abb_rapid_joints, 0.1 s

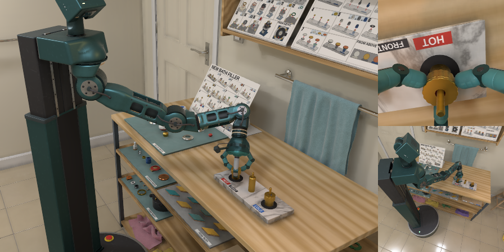R joints -33 58 44 -41 -109 -86, 578 249 51, 0 0 -100, -31 95 1, 38, tips 0 -28 136, 24 14 136, -23 13 136. Torso joints 558. Base. Camera 1063 -1053 899, -43 80 -42, 88 48 1
MoveAbsJ [-33.5,58.1,43.9,-40.6,-109.0,-86.1], vmax, fine, tool0;
g_MoveTo 37.6;
Set_thumb [0.0,-27.9,136.4];
Set_index [23.7,13.7,135.7];
Set_middle [-22.6,13.0,136.0];
Set_torso [558.2];
Set_base [0.0,0.0,0.0];

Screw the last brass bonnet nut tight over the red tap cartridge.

MoveAbsJ [-33.7,49.7,61.8,-39.8,-100.0,-111.6], vmax, fine, tool0;
g_MoveTo 39.5;
Set_thumb [0.0,-28.4,135.9];
Set_index [24.3,14.2,135.2];
Set_middle [-23.1,13.5,135.5];
